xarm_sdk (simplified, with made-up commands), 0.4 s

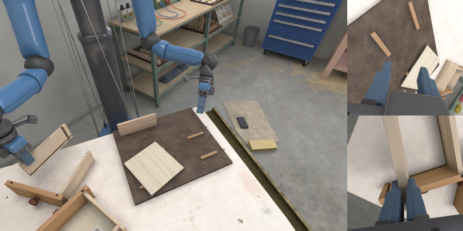R 471 -362 907, 0 1 -100, 74 68 1, 11. L 481 333 886, 50 -41 -76, 58 -49 65, 43. Base. Camera 1039 -53 1511, -65 29 -70, 41 91 0
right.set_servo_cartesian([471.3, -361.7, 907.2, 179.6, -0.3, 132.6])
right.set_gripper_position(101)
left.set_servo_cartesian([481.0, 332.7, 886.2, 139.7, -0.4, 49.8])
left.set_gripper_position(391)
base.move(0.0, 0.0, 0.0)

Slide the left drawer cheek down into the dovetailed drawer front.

right.set_servo_cartesian([453.8, -431.4, 910.3, 179.8, -0.1, 141.1])
right.set_gripper_position(2)
